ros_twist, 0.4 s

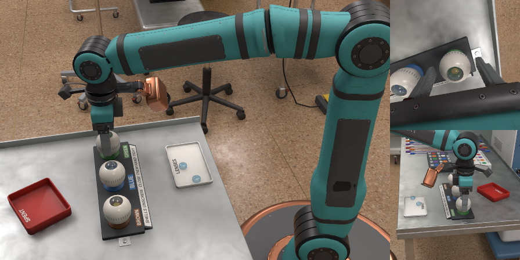R 485 -374 918, 0 0 -100, -46 -89 0, 78. Camera 807 457 1655, -45 -64 -63, -82 57 1

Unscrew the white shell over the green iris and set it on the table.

twist: {linear: {x: -0.002, y: 0.000, z: -0.001}, angular: {x: 0.00, y: 0.00, z: 0.00}}
gripper: {position: 0.048}
